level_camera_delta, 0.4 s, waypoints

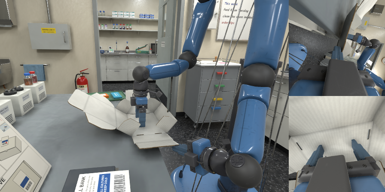R -14 357 751, 0 100 0, -20 0 98, 93. L 120 345 507, -52 28 80, -15 -96 24, 0. Base. Camera 1152, 1 30 95, 100 -2 0

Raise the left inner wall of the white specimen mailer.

R501511501500500499501 L477437562489509494500 B500500500
